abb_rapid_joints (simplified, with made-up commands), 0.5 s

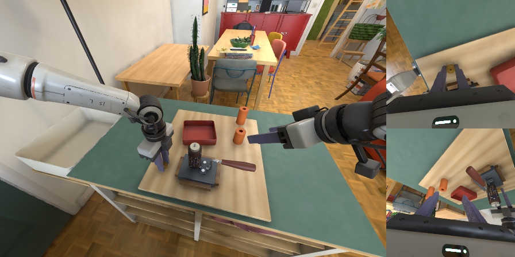R joints 107 72 -100 137 -109 61 -134, 456 -196 193, 58 27 -77, -43 90 -1, 75. L joints 110 26 -128 103 -77 59 138, 440 131 31, 0 0 -100, 94 -33 0, 27. Torso joints 310. Base. Camera 152 4 503, 72 3 -69, 5 -100 0
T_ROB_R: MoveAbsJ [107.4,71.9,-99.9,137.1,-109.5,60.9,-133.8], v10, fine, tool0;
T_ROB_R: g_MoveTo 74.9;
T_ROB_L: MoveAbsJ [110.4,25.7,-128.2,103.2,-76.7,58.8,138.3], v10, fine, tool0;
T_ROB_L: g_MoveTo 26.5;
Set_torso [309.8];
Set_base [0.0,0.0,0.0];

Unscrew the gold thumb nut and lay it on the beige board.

T_ROB_R: MoveAbsJ [107.2,71.9,-99.8,137.2,-109.5,60.5,-133.5], v10, fine, tool0;
T_ROB_L: MoveAbsJ [112.2,26.3,-127.2,103.8,-75.2,60.5,137.7], v20, fine, tool0;
T_ROB_L: g_MoveTo 55.5;
Set_base [-0.1,0.0,0.0];
